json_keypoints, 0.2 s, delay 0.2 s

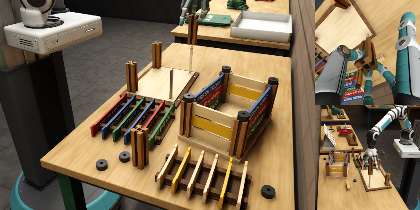R 505 421 272, -1 -1 -100, 99 14 -2, 27, tips 0 -22 145, 97 -32 142, 10 19 145, -10 19 145, -90 -29 145. Base. Camera 979 -702 558, -43 74 -51, 86 51 0
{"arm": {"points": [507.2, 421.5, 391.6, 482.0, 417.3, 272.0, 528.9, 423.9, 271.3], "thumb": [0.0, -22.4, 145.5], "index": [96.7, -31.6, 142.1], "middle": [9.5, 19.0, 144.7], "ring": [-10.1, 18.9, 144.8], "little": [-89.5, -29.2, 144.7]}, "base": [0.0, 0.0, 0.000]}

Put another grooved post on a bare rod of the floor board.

{"arm": {"points": [507.1, 422.3, 373.9, 489.3, 419.0, 254.1, 521.4, 423.9, 253.6], "thumb": [0.0, -1.2, 132.7], "index": [99.6, -32.6, 140.0], "middle": [2.0, 3.0, 135.3], "ring": [-2.6, 2.9, 136.0], "little": [-89.6, -29.2, 144.6]}}
